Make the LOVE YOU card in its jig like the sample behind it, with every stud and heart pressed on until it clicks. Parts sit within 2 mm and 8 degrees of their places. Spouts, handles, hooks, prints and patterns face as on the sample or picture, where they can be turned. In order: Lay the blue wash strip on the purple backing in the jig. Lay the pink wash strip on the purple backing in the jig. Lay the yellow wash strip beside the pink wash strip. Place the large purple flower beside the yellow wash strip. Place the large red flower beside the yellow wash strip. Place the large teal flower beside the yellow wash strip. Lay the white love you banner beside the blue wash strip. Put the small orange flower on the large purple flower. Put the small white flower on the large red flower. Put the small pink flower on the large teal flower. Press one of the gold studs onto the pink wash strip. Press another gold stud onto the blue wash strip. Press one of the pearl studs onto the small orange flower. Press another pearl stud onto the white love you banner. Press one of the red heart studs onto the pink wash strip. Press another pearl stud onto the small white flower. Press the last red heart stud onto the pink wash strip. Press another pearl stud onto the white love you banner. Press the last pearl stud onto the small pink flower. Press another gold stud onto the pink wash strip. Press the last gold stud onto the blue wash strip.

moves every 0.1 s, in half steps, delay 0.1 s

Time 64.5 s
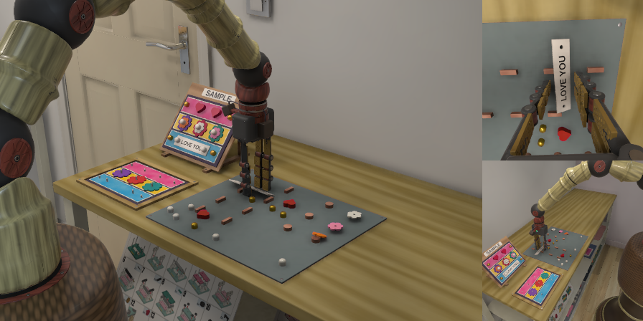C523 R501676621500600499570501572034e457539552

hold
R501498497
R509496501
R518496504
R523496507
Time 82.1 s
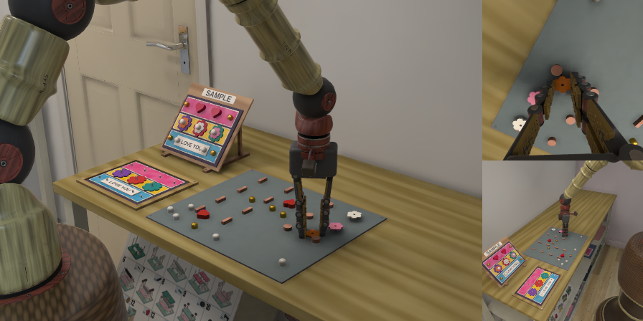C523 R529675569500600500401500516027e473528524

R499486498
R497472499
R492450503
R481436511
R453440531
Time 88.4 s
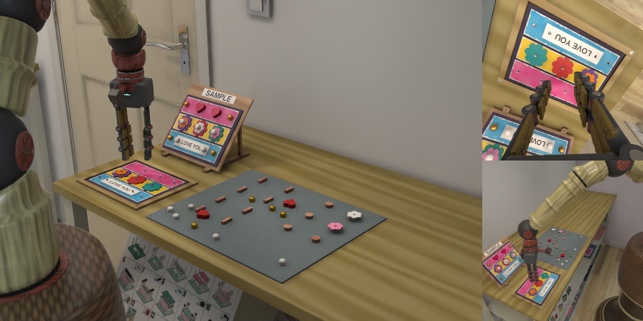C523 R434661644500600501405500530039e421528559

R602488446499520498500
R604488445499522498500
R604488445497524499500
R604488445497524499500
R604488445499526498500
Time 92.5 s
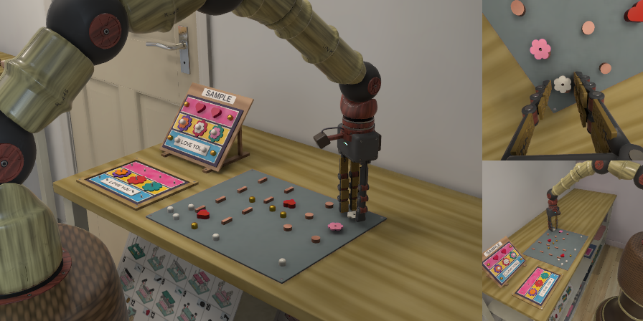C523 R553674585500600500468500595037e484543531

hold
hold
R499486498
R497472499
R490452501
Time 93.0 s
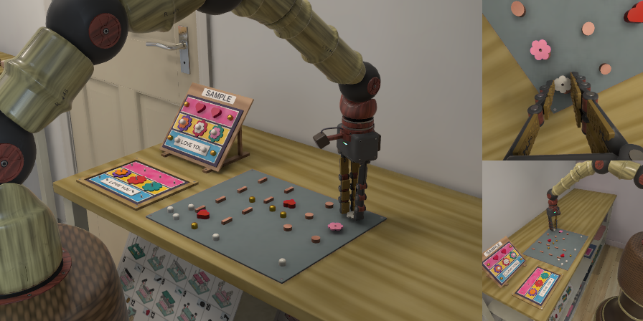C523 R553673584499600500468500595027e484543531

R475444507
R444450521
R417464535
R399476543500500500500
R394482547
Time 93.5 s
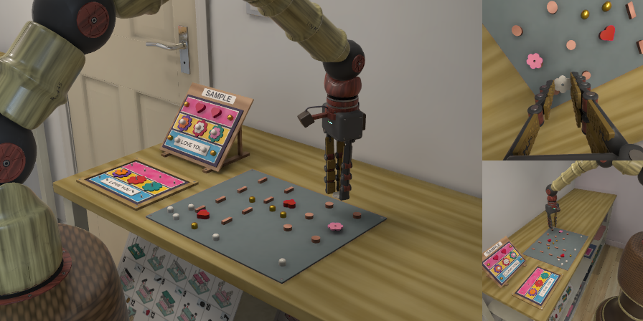C523 R543663589500600500468500595027e476533532

R391488546
R394490547500502500500
R393490545
R393488545501502502500
R394488547
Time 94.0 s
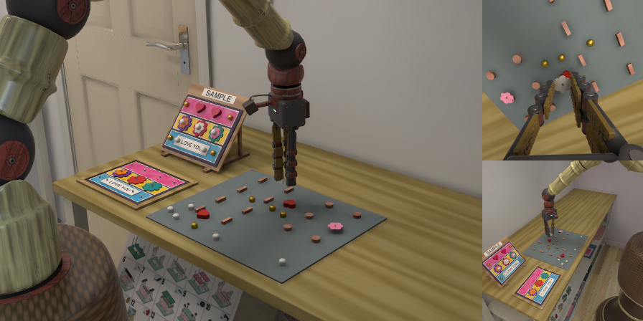C523 R516660601501600500469501595027e461525537

R393492545501502502500
R393496545
R393496545501502502500
R394496547
R394498547501502502500
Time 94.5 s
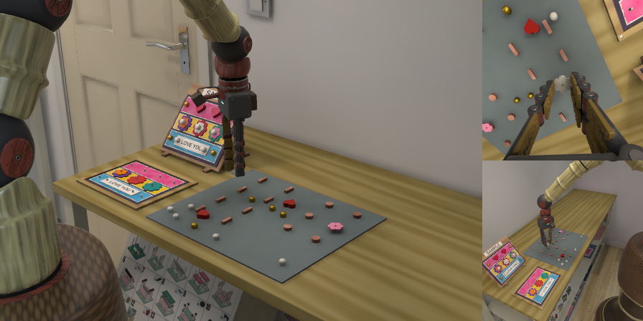C523 R486659615501600500471500596027e445521544

R393502545
R393504545501502502500
R393504545
R394504547
R395504547503502501500
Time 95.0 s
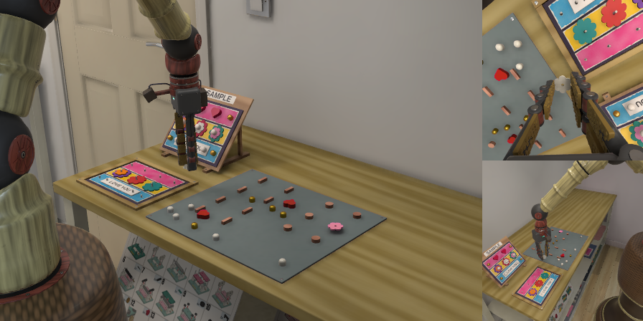C523 R458660628501600499472501596027e431523552

R399506543
R407510538
R419514534
R437520526501502502500
R453526516
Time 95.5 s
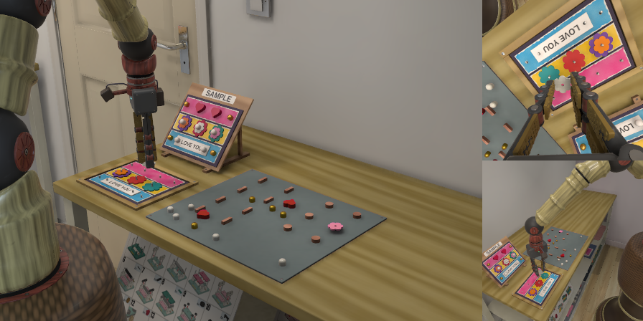C523 R437663638501600500473500596027e422526557

R472524510
R484520503
R494512500
R497506499
hold
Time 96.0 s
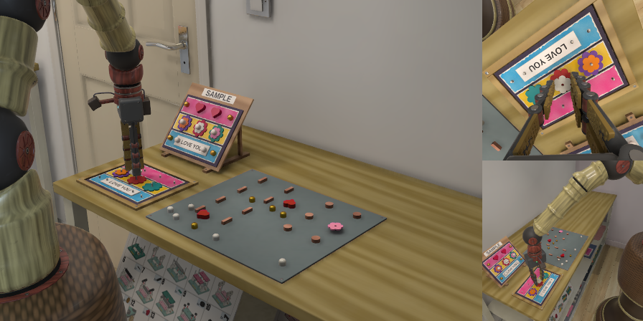C523 R430670641500600500474500597027e419531561

hold
hold
R501500496
R501504496
R501506496
R499506498
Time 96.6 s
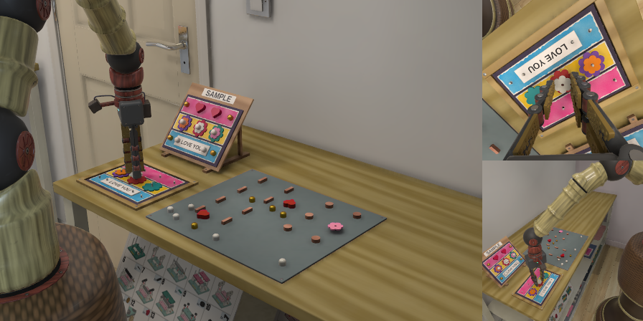C523 R430671641500600500474500596027e419532561

R499508498
R499510496
R499506496
hold
hold
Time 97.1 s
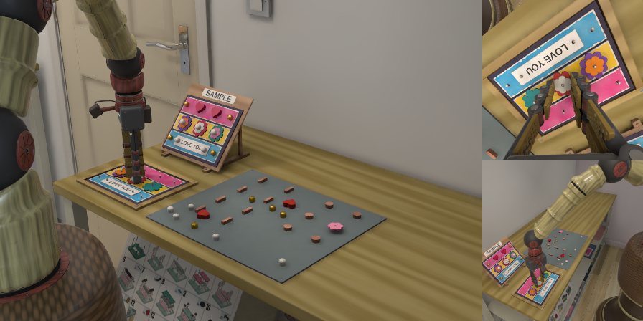C523 R430674641500600500474500596027e419534562

R499496498500500500505
hold
hold
hold
hold
hold
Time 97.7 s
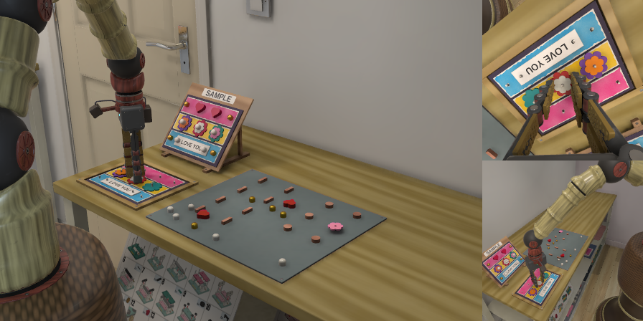C523 R430674641500600500474500596031e419534562

R499494496
R499486496
R499472498502502499507
R504454494502506499500
R516444486500512500500
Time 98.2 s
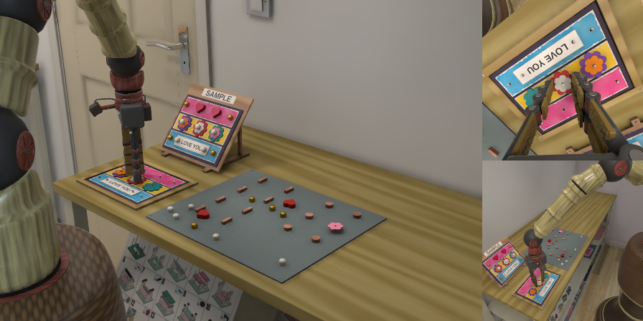C523 R430672641500600500474500597032e419532561

R543448470498522501500
R569462455500528500500
R589474444500530500500
R595482438500530500500
R595486438498530501500
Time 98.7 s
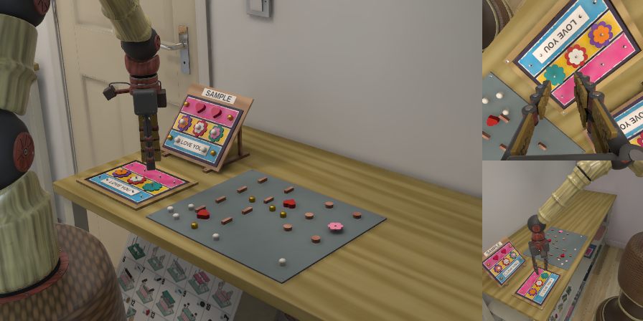C523 R443662633500600501493499600039e425523553

R593490438497530499500
R596490440499530498500
R596490440499530498500
R597490437499532498500
R595490438499530498500
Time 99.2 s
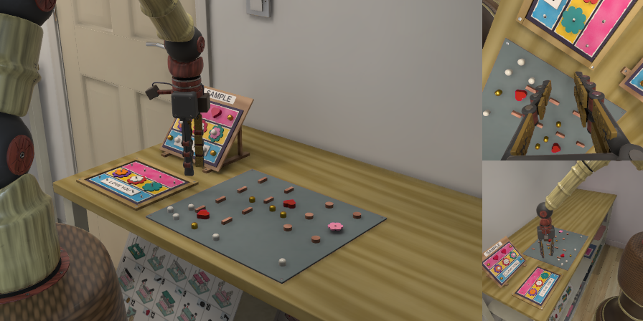C523 R468660618500600501520500598039e437519545

R595494438499530498500
R595496438500530500500
R596498440500530500500
R596498440499530498500
R595502438497530499500
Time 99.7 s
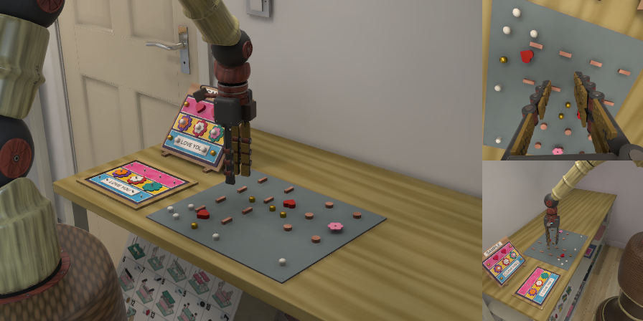C523 R495659601499600501548500588039e452518535

R595504438499530498500
R595504438499530498500
R596502440499532498500
R592504441499532498500
R588508442499530498500
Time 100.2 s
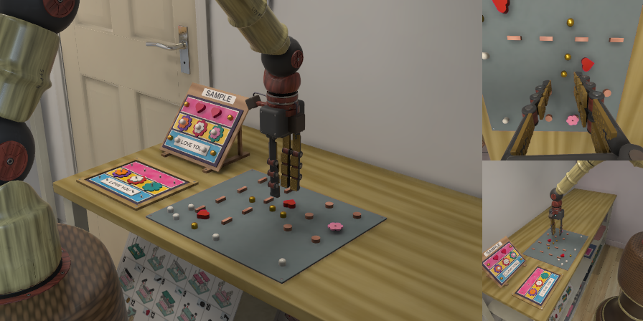C523 R518660587500600500568500573039e463520530

R581508447499530498500
R572512452500530500500
R557516463500530500500
R541520473499528498500
R524518483499524498500
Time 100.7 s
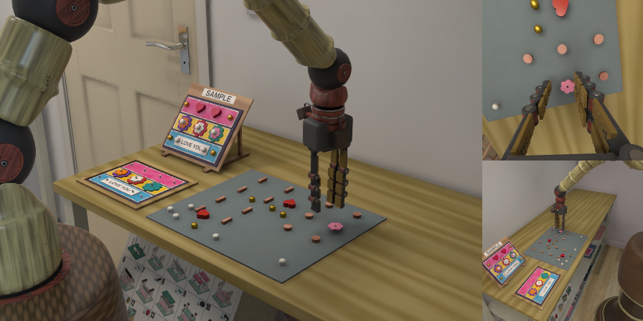C523 R538664575499600500586501552039e474526525

R511516490501518497500
R504510494501510497500
R499506496
hold
hold
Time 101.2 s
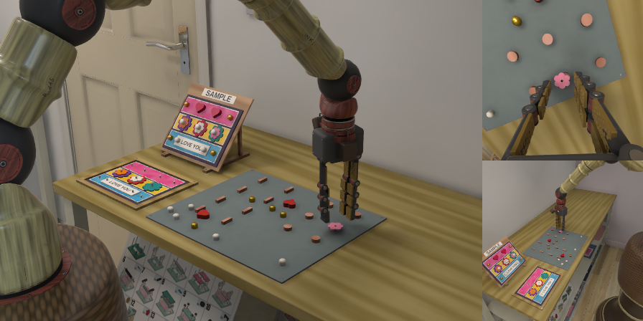C523 R541669572500600500592500540039e477529524

hold
hold
R499506496
R499516496
R497522497
R497518499
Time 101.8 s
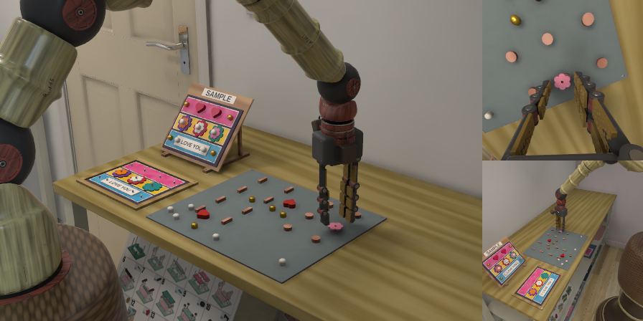C523 R541671572500600500592500540039e478531525

R497508499
R499500496
R499496496
R499496496500500500487
hold
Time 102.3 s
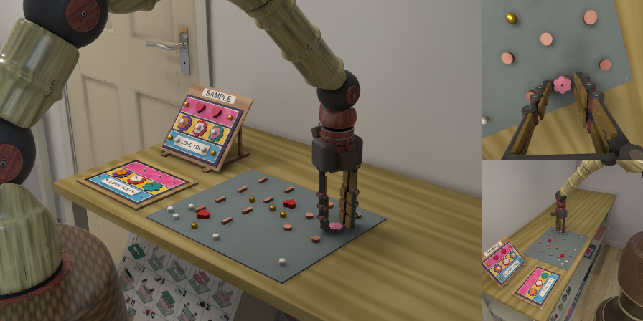C523 R541674572500600500592500540039e478532525

hold
hold
hold
hold
R497492499
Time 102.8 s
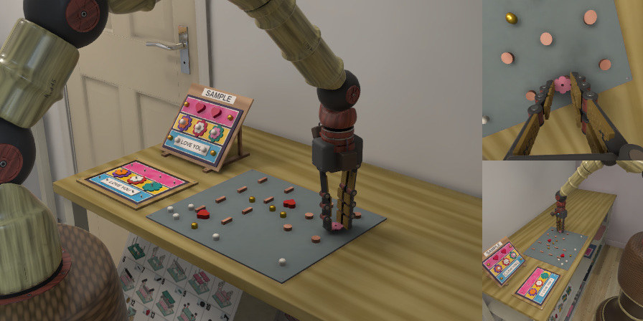C523 R541674572500600500592500540027e479532525

R497482499
R496466499
R488450502
R469446515
R441454531500496500500
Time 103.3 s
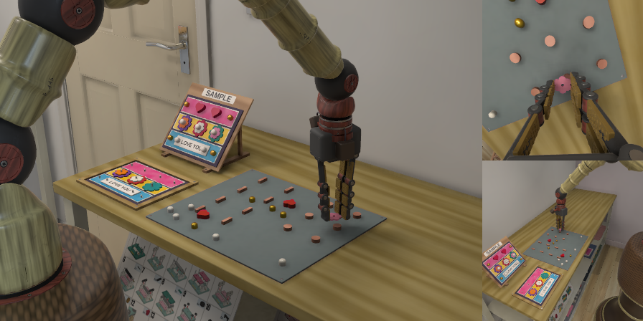C523 R540667573500600500592500540027e476529524

R418468545500494500500
R406480552500492500500
R402486553501492502500
R402488553501492502500
R404488554501490502500
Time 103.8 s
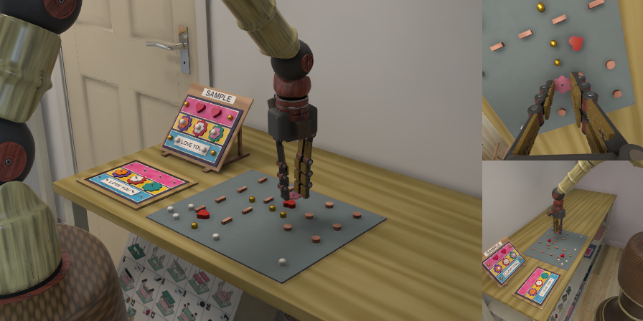C523 R518661586501600500589499545027e464521529

R402490553501490502500
R403492555501488502500
R402494553501488502500
R402494553500488500500
R402496553500488500500
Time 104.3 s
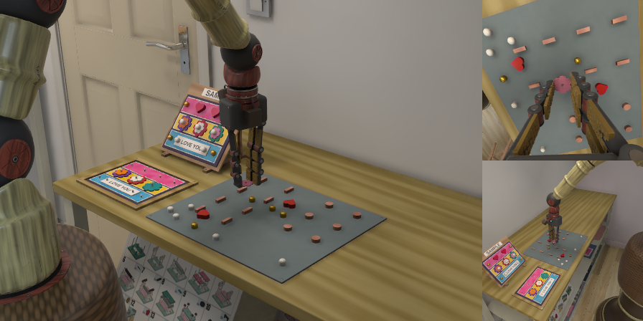C523 R493660600500600500584500554027e451518535

R402498553501488502500
R402502553501488502500
R404502554503488501500
R403504555503488501500
R404504552501490502500
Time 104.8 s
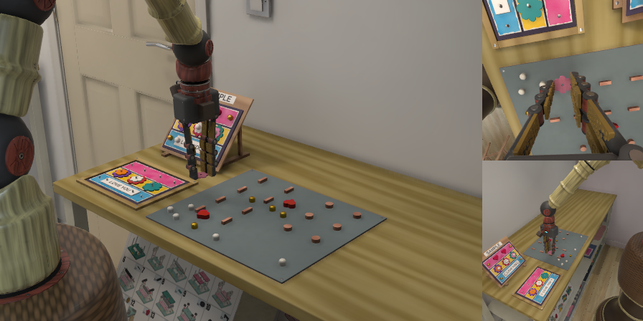C523 R468661614501600500578500563027e438518543

R408504551501490502500
R414508546501490502500
R421512542503490501500
R435518533503492501500
R451522523501494502500
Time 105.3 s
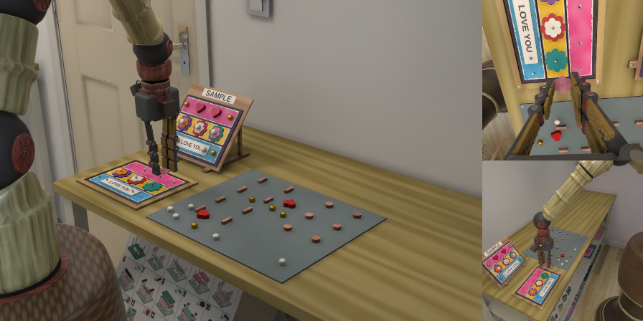C523 R446664627500600500572500569027e428522551

R469522515501496502500
R483522506
R492516503
R496510499
hold
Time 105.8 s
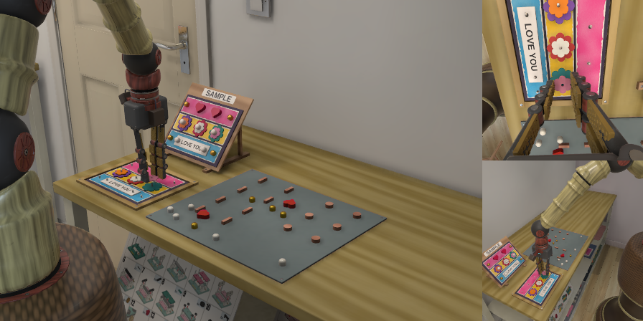C523 R440670630500600500570500571027e424527555

hold
hold
R499500496
R500504494
R500508494
R499506496
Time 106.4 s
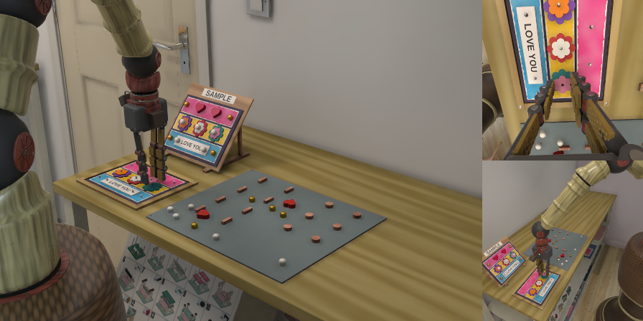C523 R440671630500600500570500571027e425527556

R497508499
R499510498
hold
R499500498
hold
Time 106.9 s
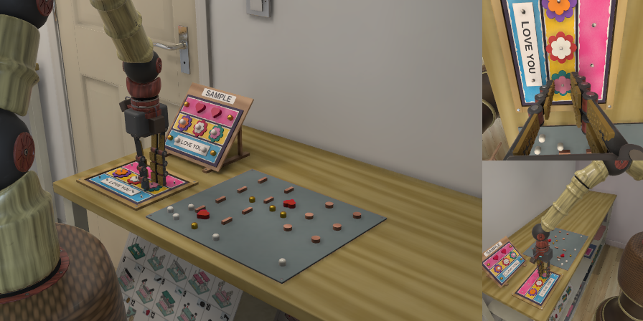C523 R440674630500600500570500571027e425529557

hold
R499496496499500498505
hold
hold
R499496498
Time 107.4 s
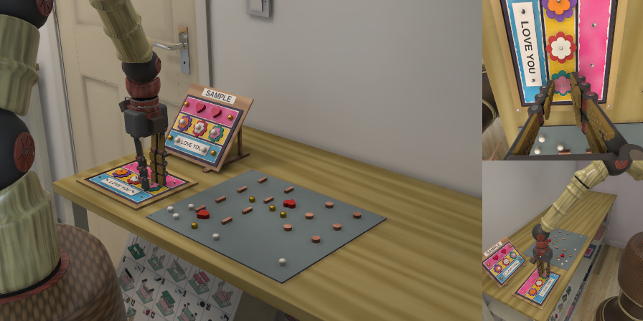C523 R440674630500600500570500571027e425529557

hold
hold
R499492496
R499482496
R500466494502500499492
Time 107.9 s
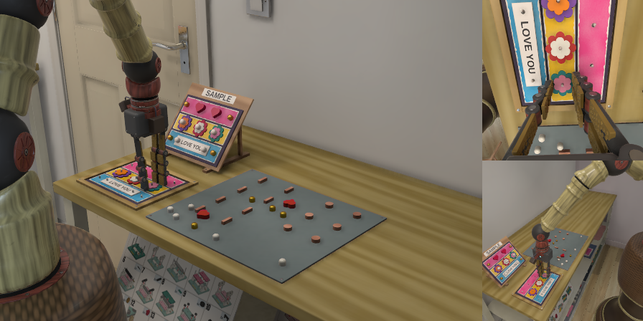C523 R440673630500600500570500571032e424528556

R502448489
R515446469
R530458441
R545476417
R552486406
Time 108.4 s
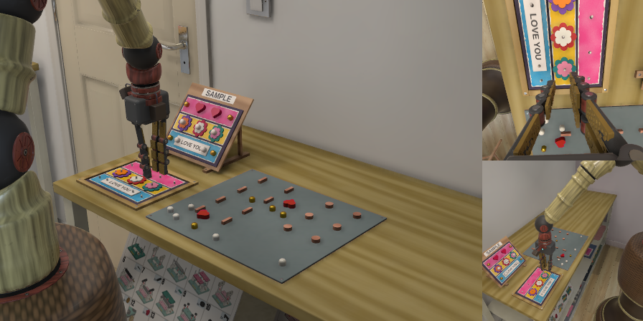C523 R445664622501600501570499571024e427518547

R553492401498500501500
R553496401
R551498402
R550500405
R547502410
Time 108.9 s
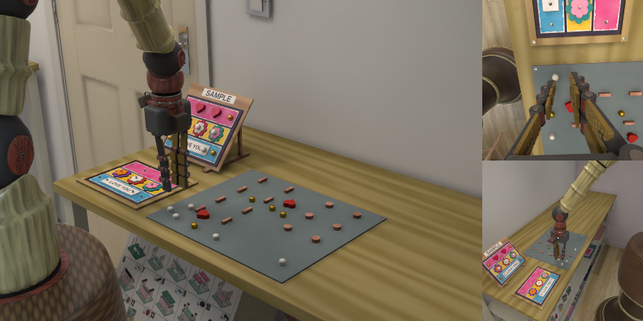C523 R457663600500600501570500571024e432512536

R544506419
R536510433
R527514449
R515518465
R510518480
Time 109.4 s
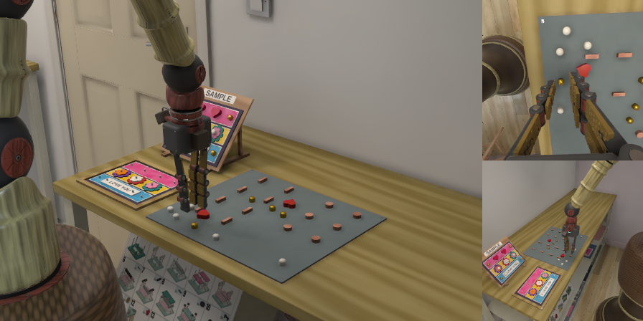C523 R468666580500600500570500571024e439510528

R502514489
R501508496
hold
hold
hold
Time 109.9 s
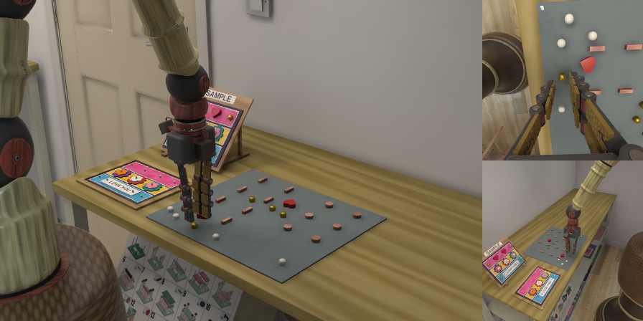C523 R469669578500600500570500571024e440511529

R499504496
R499512496
R499520496
R500520500
R500518500502502499500
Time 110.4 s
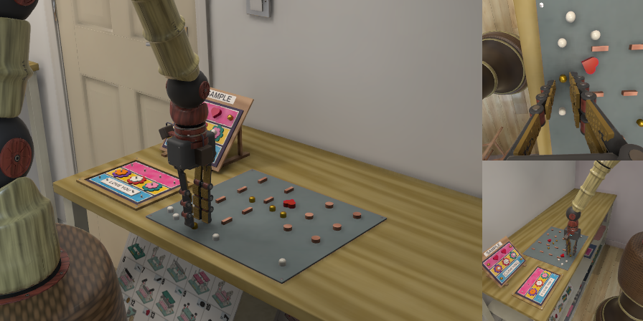C523 R469673578500600500570500571024e441514531

R499514498
hold
hold
R499496498500500500476
hold
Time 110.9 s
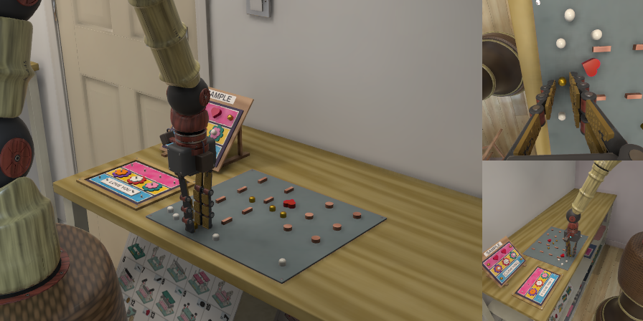C523 R469675578500600500571500570024e442515532

hold
hold
hold
hold
hold
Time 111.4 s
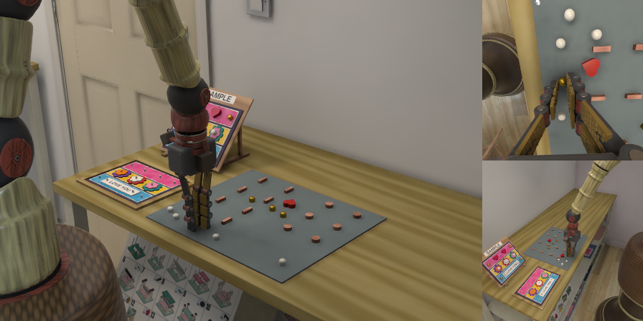C523 R469675578500600500571500570013e442515532

hold
hold
R497486497
R497472499
R495452504
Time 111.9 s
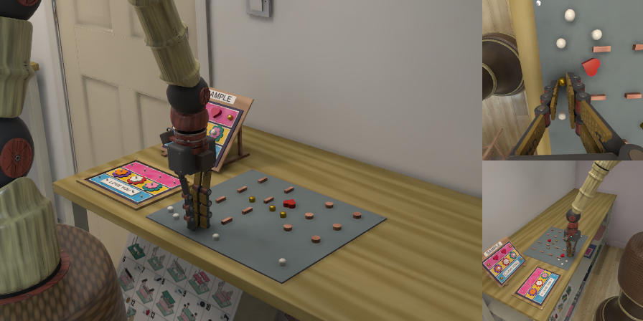C523 R469674578500600500571500570013e442515532

R490442514
R475444545
R459456571
R450472593
R447482599
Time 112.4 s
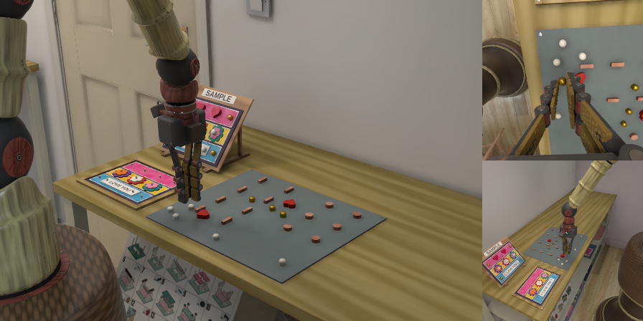C523 R463662589501600500571500570013e436509530

R445488599
R445488597
R445492597
R445494599
R445496599
